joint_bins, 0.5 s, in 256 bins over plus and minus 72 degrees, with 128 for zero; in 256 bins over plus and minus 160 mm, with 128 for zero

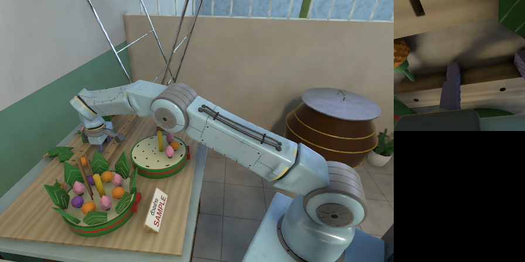R joints -12 66 -6 43 -20 85 -46, 753 125 26, 0 0 -100, 50 -87 0, 60. Torso joints 440. Base. Camera 121 448 547, 47 -68 -56, -82 -57 1

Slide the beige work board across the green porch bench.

128 124 128 136 130 122 130 213 128 128 128 128
